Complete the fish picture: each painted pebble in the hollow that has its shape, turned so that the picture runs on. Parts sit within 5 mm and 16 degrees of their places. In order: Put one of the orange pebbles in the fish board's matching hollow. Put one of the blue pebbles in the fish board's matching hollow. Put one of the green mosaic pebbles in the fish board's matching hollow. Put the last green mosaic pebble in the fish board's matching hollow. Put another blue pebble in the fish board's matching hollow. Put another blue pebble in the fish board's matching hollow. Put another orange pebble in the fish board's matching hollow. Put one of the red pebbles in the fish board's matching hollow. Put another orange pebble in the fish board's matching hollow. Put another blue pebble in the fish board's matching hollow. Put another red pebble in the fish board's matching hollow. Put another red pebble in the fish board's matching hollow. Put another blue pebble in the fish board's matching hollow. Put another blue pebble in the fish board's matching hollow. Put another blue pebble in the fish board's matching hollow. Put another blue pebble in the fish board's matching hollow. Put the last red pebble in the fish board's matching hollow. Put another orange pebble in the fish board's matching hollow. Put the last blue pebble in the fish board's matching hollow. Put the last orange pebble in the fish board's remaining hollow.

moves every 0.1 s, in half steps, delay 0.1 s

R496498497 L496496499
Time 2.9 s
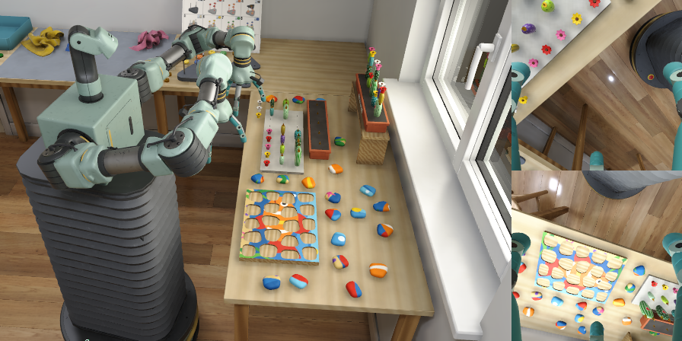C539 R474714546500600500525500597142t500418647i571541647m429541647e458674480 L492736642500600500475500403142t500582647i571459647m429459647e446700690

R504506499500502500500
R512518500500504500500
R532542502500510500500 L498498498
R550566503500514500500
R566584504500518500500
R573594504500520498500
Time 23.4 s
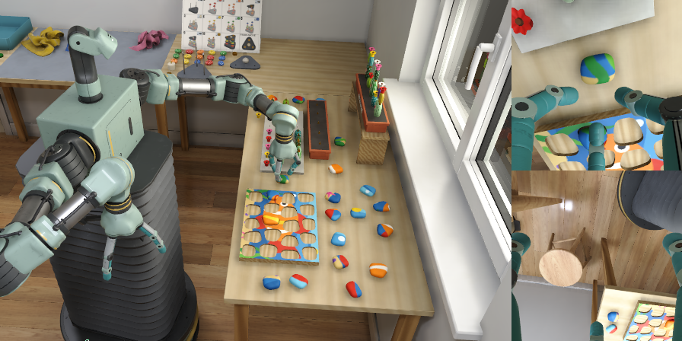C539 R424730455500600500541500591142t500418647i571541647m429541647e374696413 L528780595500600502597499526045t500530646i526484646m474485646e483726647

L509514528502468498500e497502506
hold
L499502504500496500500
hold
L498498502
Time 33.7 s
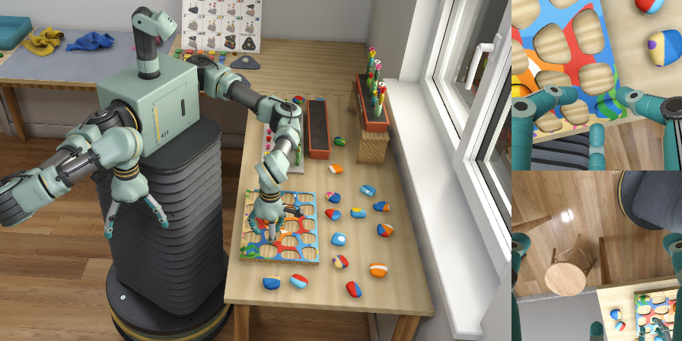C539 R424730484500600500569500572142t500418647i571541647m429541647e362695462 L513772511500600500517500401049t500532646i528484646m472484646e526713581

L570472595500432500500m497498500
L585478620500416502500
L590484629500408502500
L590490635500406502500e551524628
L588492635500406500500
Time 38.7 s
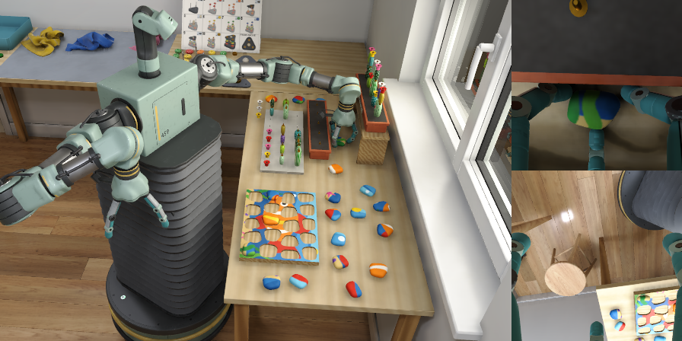C539 R424730484500600500569500572142t500418647i571541647m429541647e362695462 L591792662497600500453498588059t500537647i533481647m468481647e527728688

L498498500
hold
Lt500492501i495503500m505503500
Lt500490501
Lt500495500i495503500
Lt500498499i498501499m502501499
Lt500495498i492505498m507504498
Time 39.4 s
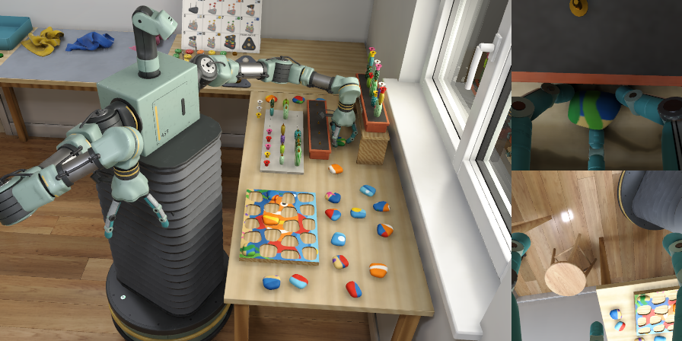C539 R424730484500600500569500572142t500418647i571541647m429541647e362695462 L591792662498600500453498588052t500531648i531482647m470482647e527728688

Lt500490497i487507496m512507496
Lt500487496i484509494m516509495
Lt500488496
L496492501
L492480500
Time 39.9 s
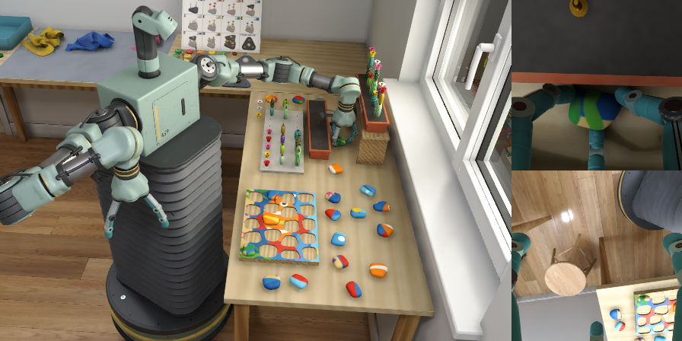C539 R424730484500600500569500572142t500418647i571541647m429541647e362695462 L591792662497600500453498588049t500530647i529483647m471483647e527728688

L487458502
L479430502
L473410501
L469400500
L464400487498512500500
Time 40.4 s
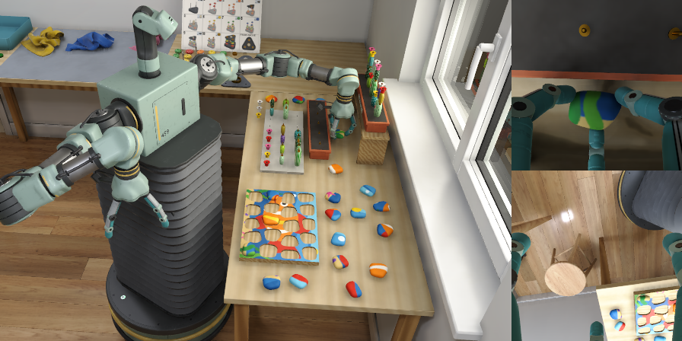C539 R424730484500600500569500572142t500418647i571541647m429541647e362695462 L588781662498600501453498588049t500530647i529483647m471483647e525723692

L453402467498532500500
L438412439498556500500
L422426418498576500500
L409446401498592502500
L400460394498600502500
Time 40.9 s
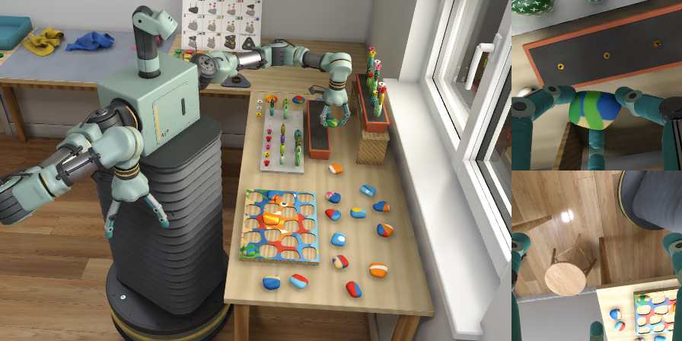C539 R424730484500600500569500572142t500418647i571541647m429541647e362695462 L576763652498600500484500599049t500530647i529483647m471483647e523715696

L397474389498602502500
L395484387498604500500
L395492389498604500500
L395498387498604500500
L397502389498604500500
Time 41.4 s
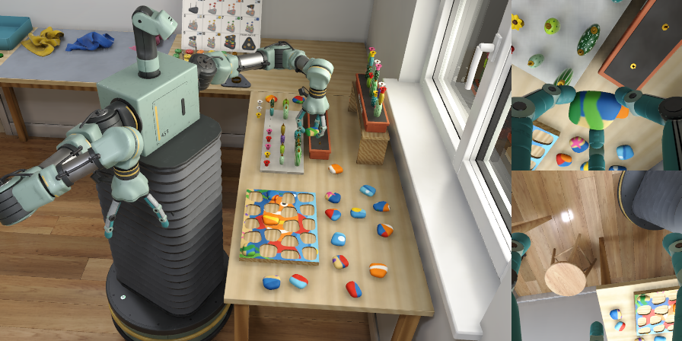C539 R424730484500600500569500572142t500418647i571541647m429541647e362695462 L555759628499600500557500582049t500530647i529483647m471483647e527715692

L397504387498604500500
L397508389498604500500
L397512389498604500500
L397516389498602500500
L399522389500602500500
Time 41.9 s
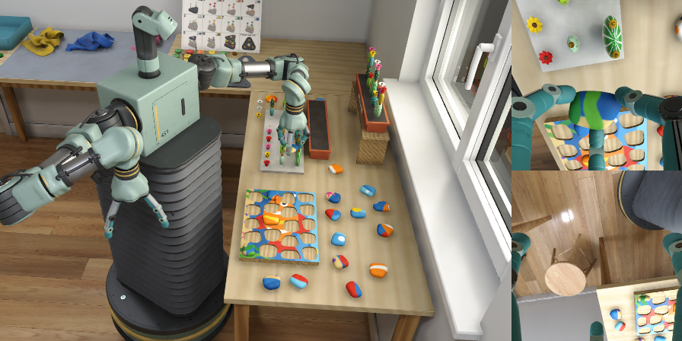C539 R424730484500600500569500572142t500418647i571541647m429541647e362695462 L534761604500600500598500520049t500530647i529483647m471483647e537719674

L398530391500600500500
L402540394500600500500e523532356
L407554399498594500500
L414570408498586500500
L430574428498568500500
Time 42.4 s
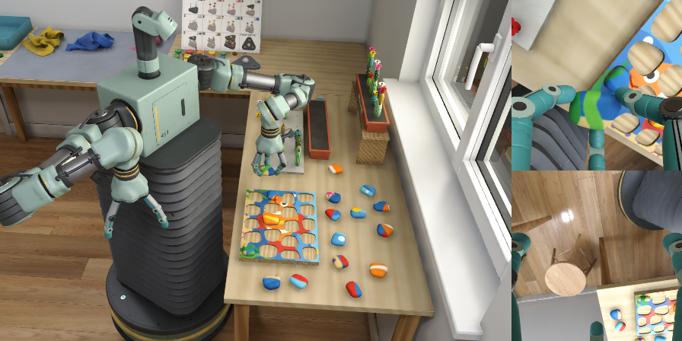C539 R424730484500600500569500572142t500418647i571541647m429541647e362696462 L513769581501600501586500450049t500530647i529483647m471483647e544724645

L454568455500546502500
L476550477500524502500
L491528494
hold
hold
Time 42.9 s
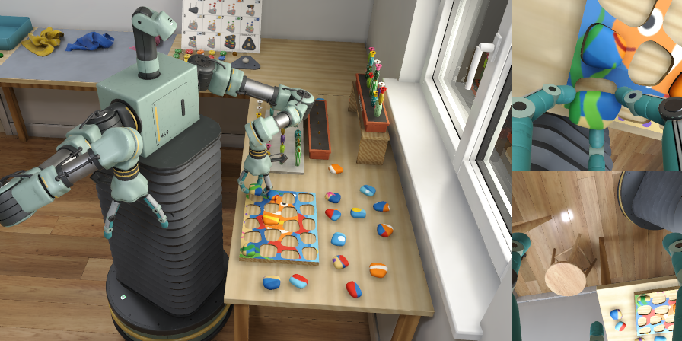C539 R424730484500600500569500572142t500418647i571541647m429541647e362696462 L506781573500600500570500428049t500530647i529483647m471483647e542731632

hold
hold
hold
Li487509495
L501498504
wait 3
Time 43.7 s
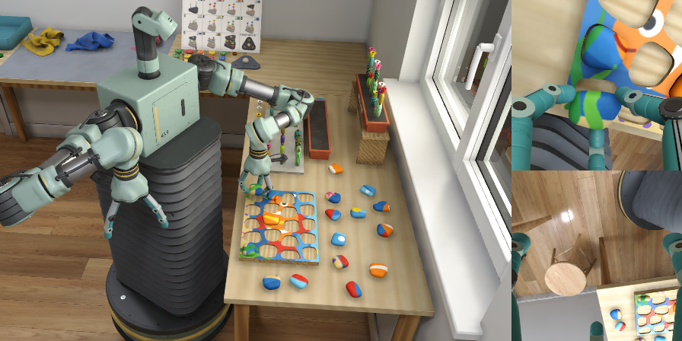C539 R424730484500600500569500572142t500418647i571541647m429541647e362696462 L506781573500600500570500428049t500530647i529484647m471483647e542732632

L500504502
L502510502
L502518502
L502524502
L500524502
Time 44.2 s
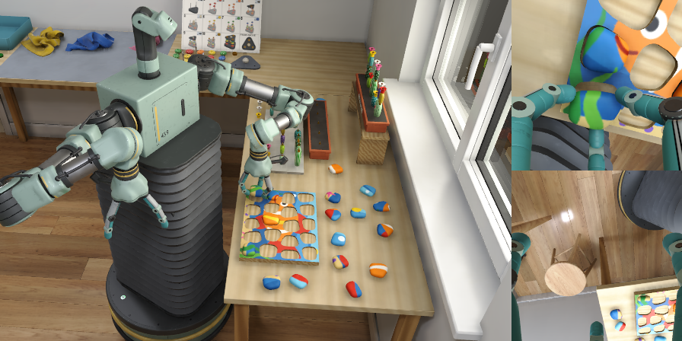C539 R424730484500600500569500572142t500418647i571541647m429541647e362696462 L506784573500600500570500428049t500530647i529484647m471483647e542733633

L499520504
hold
L500504502
Li486508495
L500498502
hold
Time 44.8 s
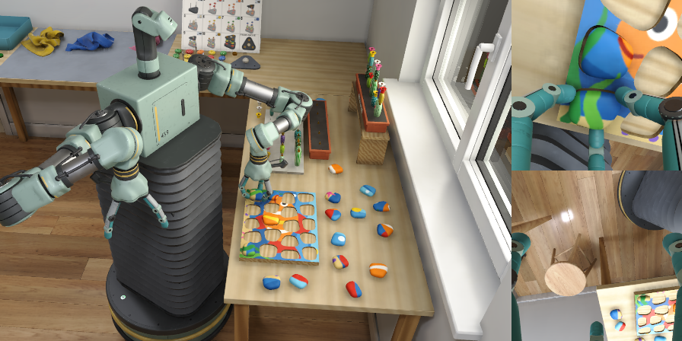C539 R424730484500600500569500572142t500418647i571541647m429541647e362696462 L506787573500600500570500428049t500530647i529484647m471483647e541735633

hold
Lt500494498i493504498m508504498
Lt500499500i500500501m501500500
L502490502t500502500i501499500m499499500
L506474503
L532460502
L575456504500502500500t500502500i499500500m500501500
L615462505500504500500
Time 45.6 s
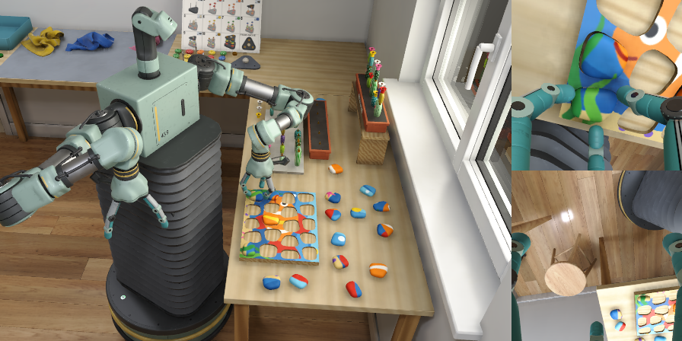C539 R424730484500600500569500572142t500418647i571541647m429541647e362696462 L509783573500600500570500428052t500532647i530483647m470482647e542733634

L639472508500506500500
L647482508498508500500
L651490506498508498500
L651494506498508498500
L650496506500508498500
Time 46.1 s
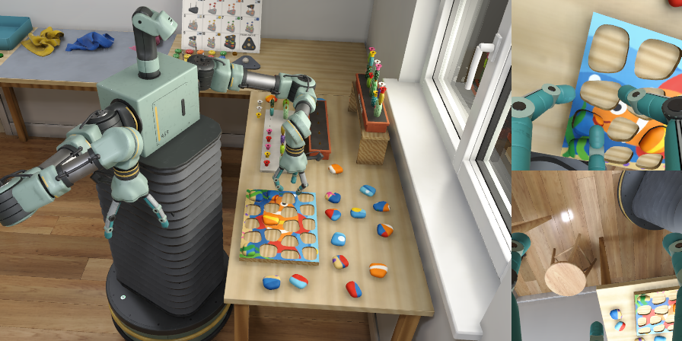C539 R424730484500600500569500572142t500418647i571541647m429541647e362696462 L538779574500600500566500425052t500534647i529483647m470483647e544723643

L647502508500508500500
L645508507500508498500e502492476
L627516506
L595522506498504498500
L556520505
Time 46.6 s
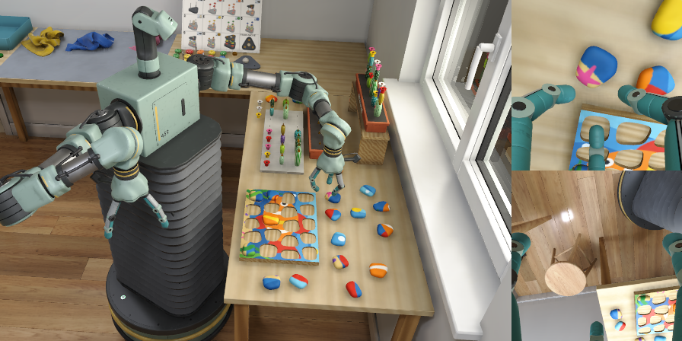C539 R424730484500600500569500572142t500418647i571541647m429541647e362696462 L568781575500600500562500422052t500534647i529483647m470483647e545719642

L526512503
hold
hold
hold
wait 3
L498498500
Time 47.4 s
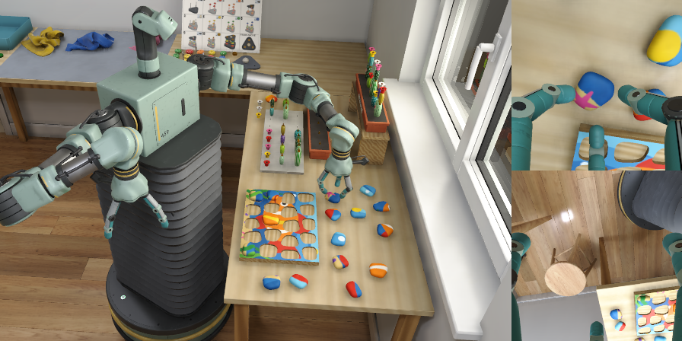C539 R424730484500600500569500572142t500418647i571541647m429541647e362695462 L574783575500600500562500421052t500534647i529483647m470483647e545720640

hold
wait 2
L499506504500498500500t500504500i503498500m497498500
L499518506500496500500i504498500
L499532506500494500500
L499540506
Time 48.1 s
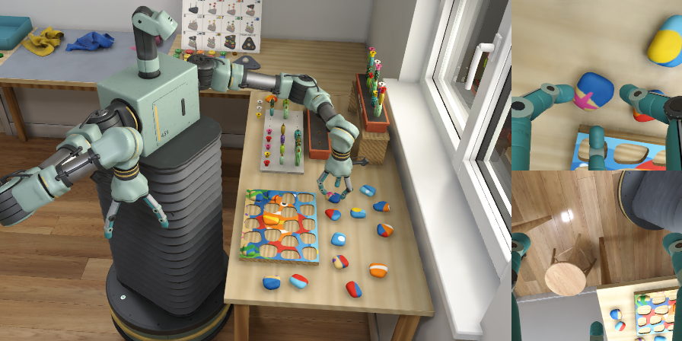C539 R424730484500600500569500572142t500418647i571541647m429541647e362695462 L574784575500600500562500422057t500537647i531482647m469482647e545721639

L499538504
L500530502
L500518502
hold
hold
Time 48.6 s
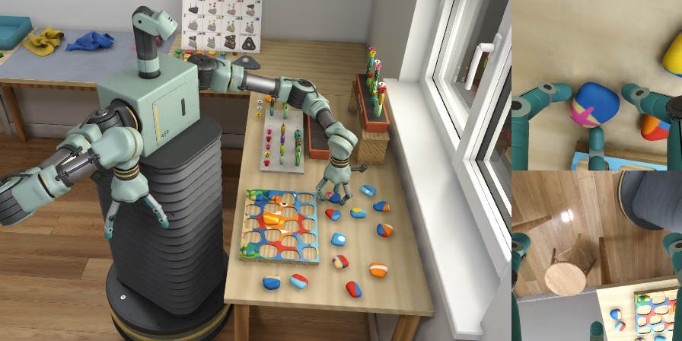C539 R424730484500600500569500572142t500418647i571541647m429541647e362695462 L574792575500600500564500423060t500538647i533481647m467481647e544725639

hold
hold
Lt500495500i496503500m504502500
Lt500489500i490506500m510506500
Lt500496499i495503499m505503499
Lt500493498i490506497m510506497
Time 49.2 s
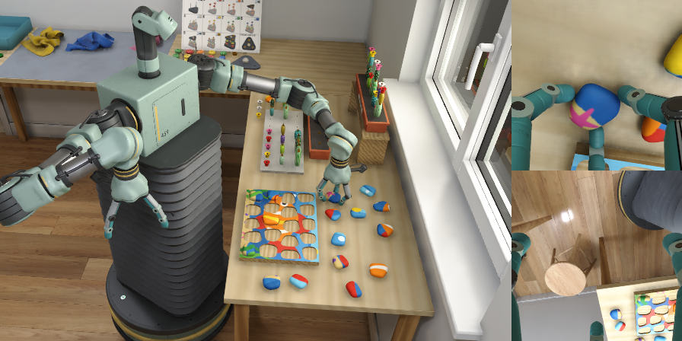C539 R424730484500600500569500572142t500418647i571541647m429541647e362695462 L574792575500600500564500423053t500534647i530483647m470482647e544726639

Lt500490496i486508494m514508494
hold
L498494502
L498480502m512507496
L492460499500498500500
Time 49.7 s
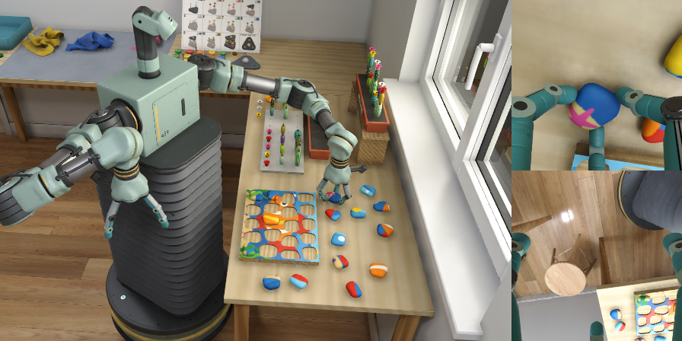C539 R424730484500600500569500572142t500418647i571541647m429541647e362695462 L574792575500600500564500423047t500531646i528485646m473484646e544726639

L467446480500494500500
L435440455500486500500
L405450433500482500500
L390460424500478500500
L381472420500478500500
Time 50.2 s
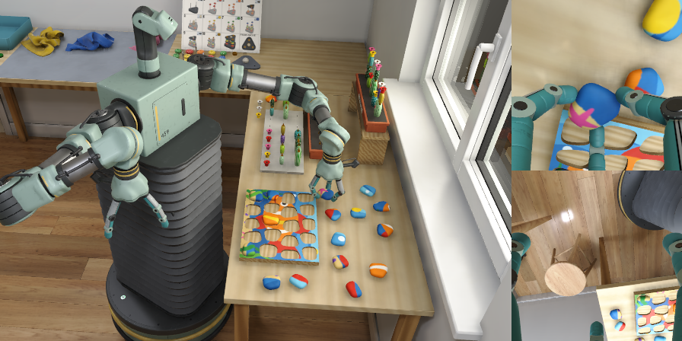C539 R424730484500600500569500572142t500418647i571541647m429541647e362695462 L563782568500600500570500428047t500531646i528485646m473485646e544722637

L381480418500476500500
L379484418500476502500e487520418
L381486418500476502500e482524413
L381488420500476502500
L381488418500476500500
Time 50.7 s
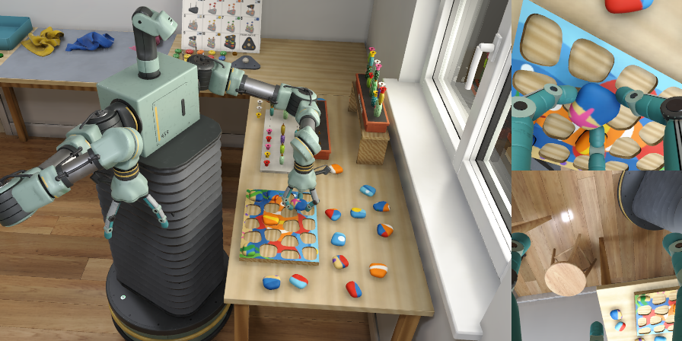C539 R424730484500600500569500572142t500418647i571541647m429541647e362696462 L538779550500600500581500441047t500531646i528485646m473485646e543724622

L381492418500478500500e468504398
L381496418500478500500e463500395
L383500421498478500500e459494396
L388506426498478502500e452502399
L410514440498482502500
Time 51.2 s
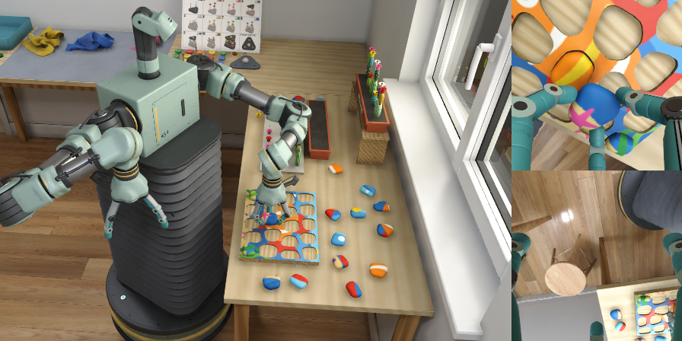C539 R424730484500600500569500572142t500418647i571541647m429541647e362696462 L516778534500600500589500454047t500531646i528485646m473485646e536725601

L436518459500486502500
L467514480e479508470
L487506493e491498484
hold
hold
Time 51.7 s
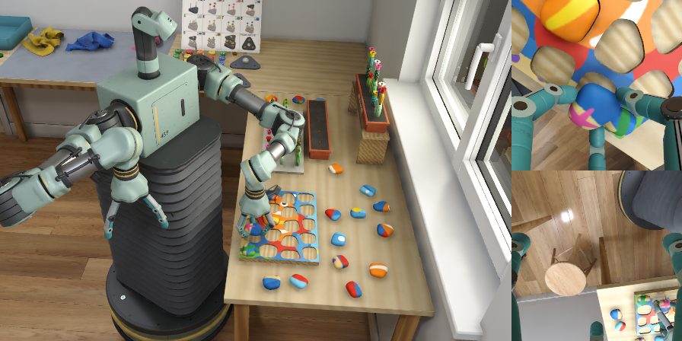C539 R424730484500600500569500572142t500418647i571541647m429541647e362695462 L503781524500600500593500463047t500531646i528485646m473485646e530727589

hold
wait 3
L501496504
hold
hold
hold
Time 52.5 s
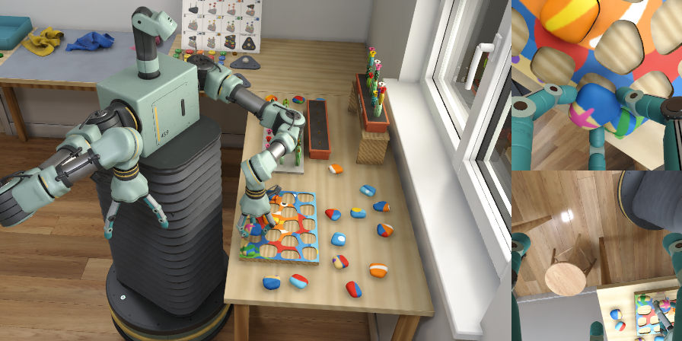C539 R424730484500600500569500572142t500418647i571541647m429541647e362696462 L503781525500600500593500463047t500531646i528485646m473485646e530726590

L499502504500492498500
L499510504500484498500
L497520504500482500500
L497526504500484500500
L500524502e498510502
L499520504e500500500
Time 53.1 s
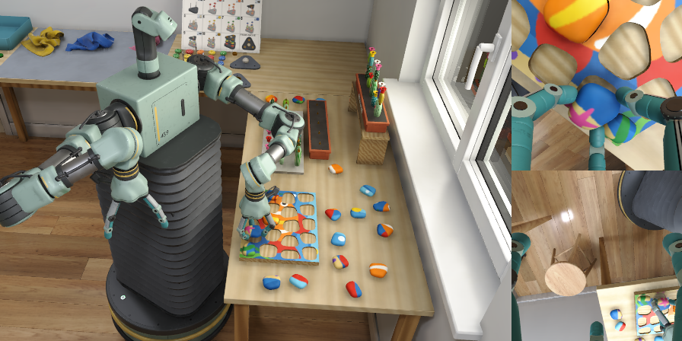C539 R424730484500600500569500572142t500418647i571541647m429541647e362696462 L503784525500600500596500471047t500531646i528485646m473485646e529729590

hold
hold
L500498502
hold
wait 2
Lt500495499i493503498m506503498
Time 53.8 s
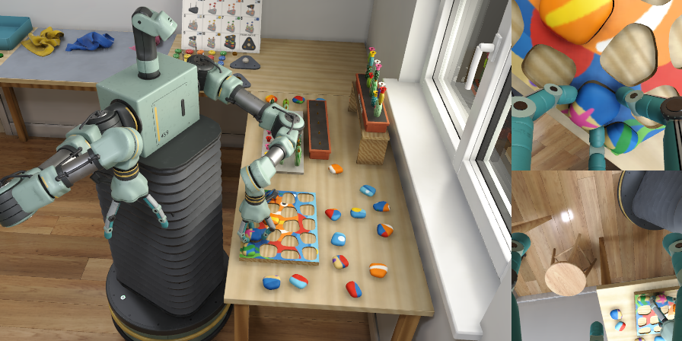C539 R424730484500600500569500572142t500418647i571541647m429541647e362696462 L503787525500600500596500473047t500531646i528485646m473485646e529729590

Lt500501500i499500500m501500500
Lt500502500i501499500m499499500
Li501499500m499499500
L499488504
L501472504t500501500
L524454513498502500500m499499500
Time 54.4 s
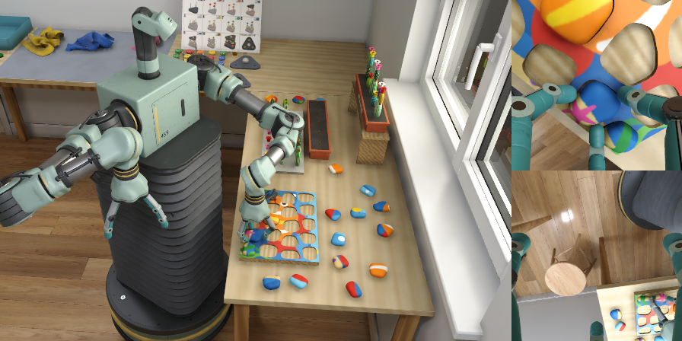C539 R424730484500600500569500572142t500418647i571541647m429541647e362696462 L503787525500600500596500473050t500533646i529484646m472484646e529729590

L560442528498506500500i501499500
L596444543500510500500t500501500
L618456555500514500500
L627470559500516500500
L633480560500516500500
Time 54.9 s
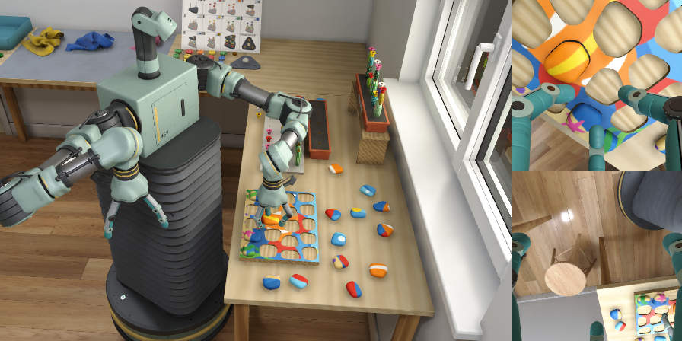C539 R424730484500600500569500572142t500418647i571541647m429541647e362696462 L519777532500600500594500467053t500534646i530483646m471483646e536720598

L633488560500516500500
L633492560500514500500
L633498560500514500500
L633502560500516500500
L631512559500516500500
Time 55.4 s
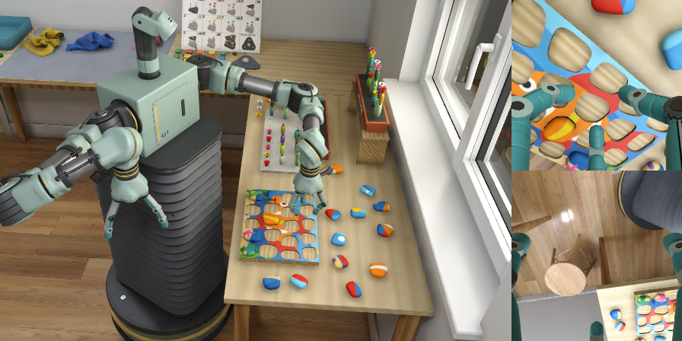C539 R424730484500600500569500572142t500418647i571541647m429541647e362696462 L547775544500600500590500457053t500534646i530483646m471483646e543714613

L629524559500516498500
L608532551500512498500
L578538537500508498500
L543532522
hold
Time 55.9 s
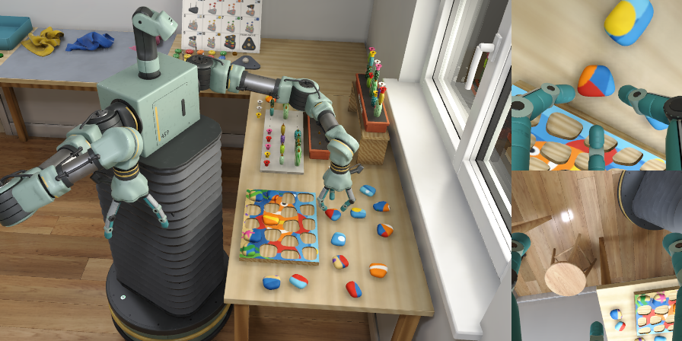C539 R424730484500600500569500572142t500418647i571541647m429541647e362696462 L570781554500600500586500449053t500534646i530483646m471483646e544714619

hold
L500498502
L500498502
hold
L500500502500502500500t500501500m499500500
L499506504
L499516506
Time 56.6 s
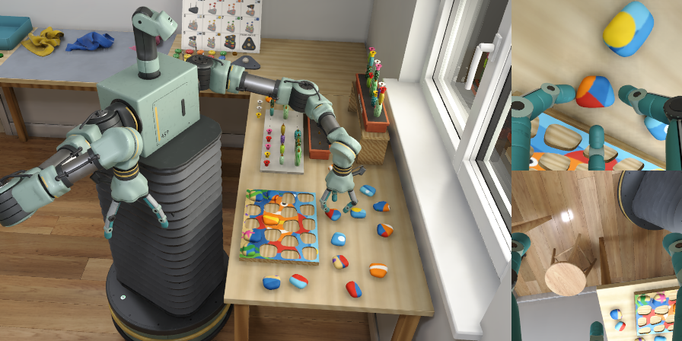C539 R424730484500600500569500572142t500418647i571541647m429541647e362696462 L572783555500600500586500448053t500535646i530483646m471483646e544716619

L499530506
L501540506
L499540504
L500532502
L498518502
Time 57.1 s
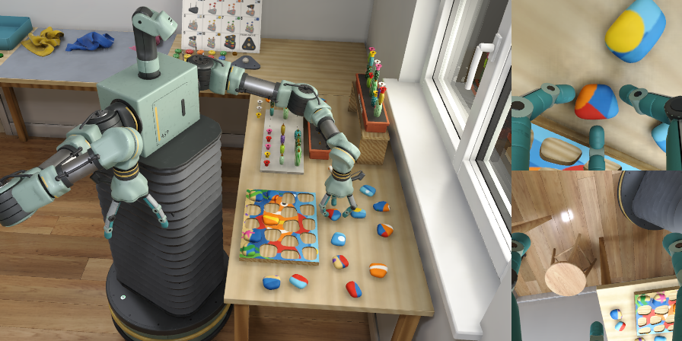C539 R424730484500600500569500572142t500418647i571541647m429541647e362696462 L572790555500600500585500448054t500535646i530483646m470483646e543720619

hold
hold
hold
L499498504t500493500i493504500m507504500
Lt500489500i491505500m509505500
Lt500495500i496502500m504502500
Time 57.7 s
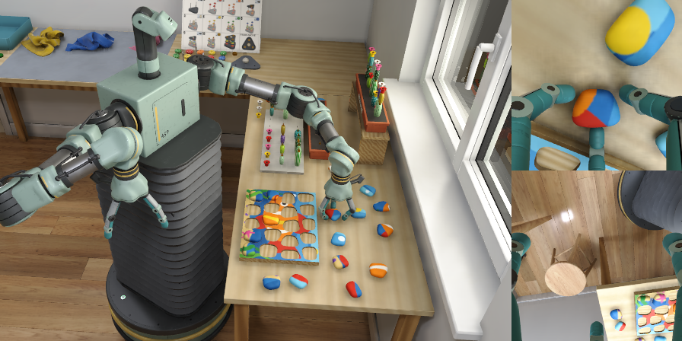C539 R424730484500600500569500572142t500418647i571541647m429541647e362696462 L572792555500600500585500448052t500534646i529483646m471483646e543721619

Li497501499m503502499
Lt500497497i492504496m508505496
Lt500492496i487507494m513507494
L500488502t500492497i488506495m512506495
L500468502i489506496e500492500
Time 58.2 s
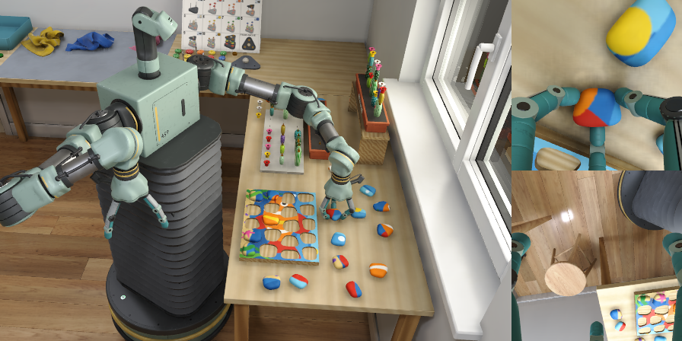C539 R424730484500600500569500572142t500418647i571541647m429541647e362696462 L572792555500600500585500448042t500529645i525486646m475486646e543721619

L482450488498490500500m511505496
L450438462498468500500
L419442436500446500500
L396452417500432500500
L389466410500426500500
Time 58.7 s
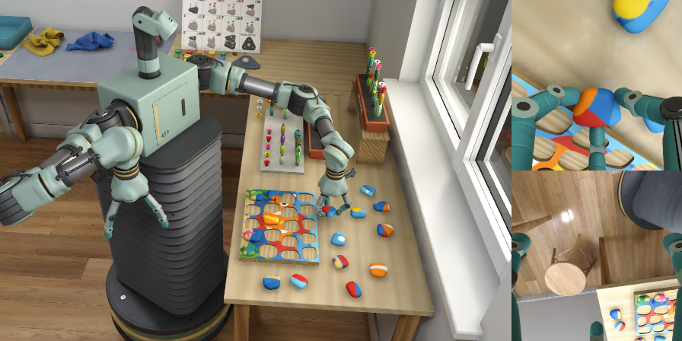C539 R424730484500600500569500572142t500418647i571541647m429541647e362696462 L566784550500600500592500461042t500529645i525486646m475486646e543718617

L383476407500422500500
L383484407500422502500
L385492409500422502500
L399500422498432500500
L423512443498448500500
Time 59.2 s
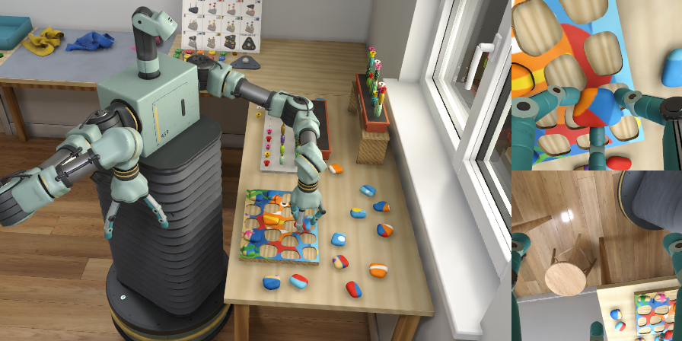C539 R424730484500600500569500572142t500418647i571541647m429541647e362696462 L540779528500600500598500520042t500529645i525486646m475486646e537720600

L454514465498466500500
hold
L493502497
hold
hold
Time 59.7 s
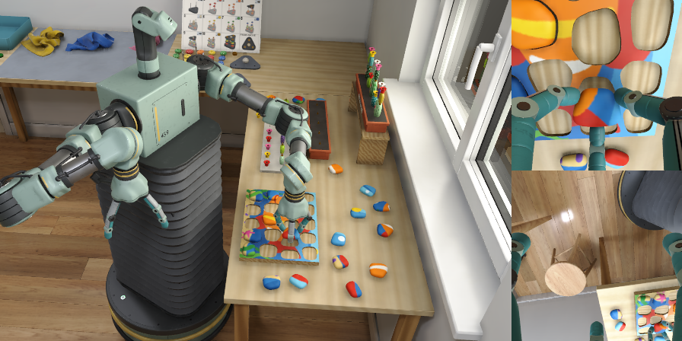C539 R424730484500600500569500572142t500418647i571541647m429541647e362696462 L532781521500600500592500539042t500529645i525486646m475486646e532723593

hold
L500502502500500500500
L499510504
L499520504500498500500
L499526504
L500524502
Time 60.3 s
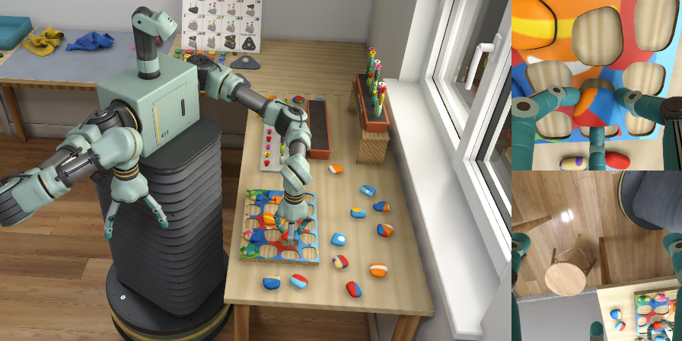C539 R424730484500600500569500572142t500418647i571541647m429541647e362696462 L531784521500600500592500540042t500529645i525486646m475486646e532725592

L500520502
hold
hold
L499498504
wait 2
Lt500496499i495503498m505503498
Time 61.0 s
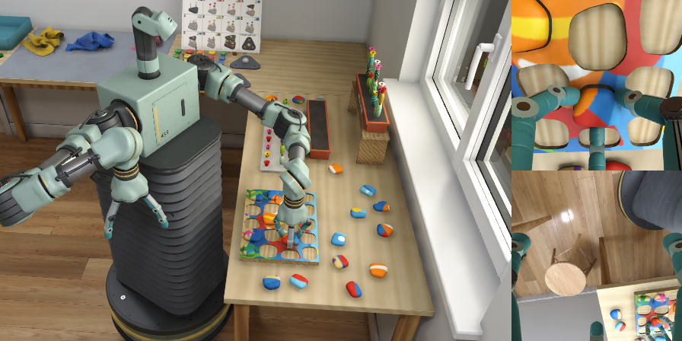C539 R424730484500600500569500572142t500418647i571541647m429541647e362696462 L532787521500600500592500540042t500529645i525486646m475486646e531727592

Lt500499500i499500500m501500500
Lt500502500i501499500m499499500
Li501499500m499499500
L499488504500502500500
L502472509500504500500i502499500m499499500
L514458531500516500500t500501501m498499501
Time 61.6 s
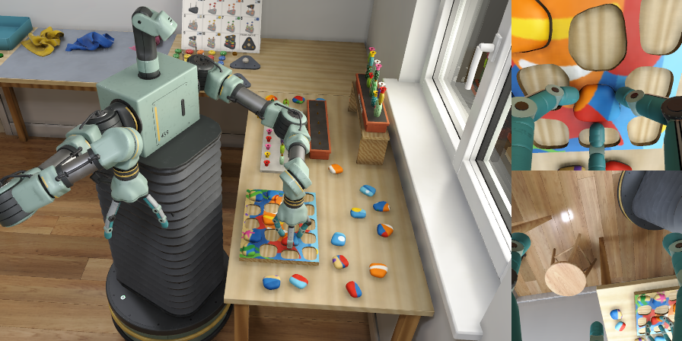C539 R424730484500600500569500572142t500418647i571541647m429541647e362696462 L532787522500600500592500539045t500531646i526485646m473485646e531727592

L536454570500534500500t500502501i502498501
L555462606500552500500m498499501
L567470629500562500500
L570480635500568500500
L570486637502568500500
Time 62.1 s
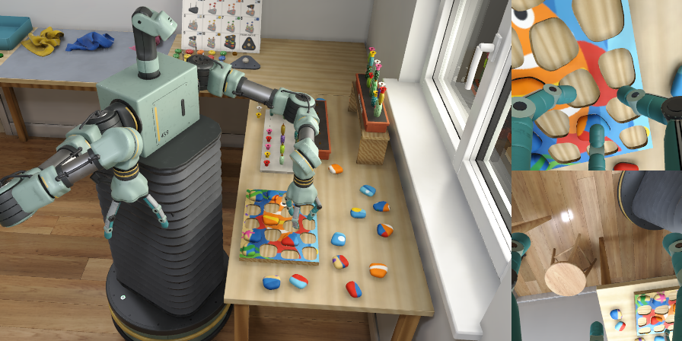C539 R424730484500600500569500572142t500418647i571541647m429541647e362696462 L541779539501600500599500510050t500533646i528484647m471484647e540721607

L570490637502570500500
L570492637502568500500
L570492635500570500500
L570496637500570500500
L572496638500570500500
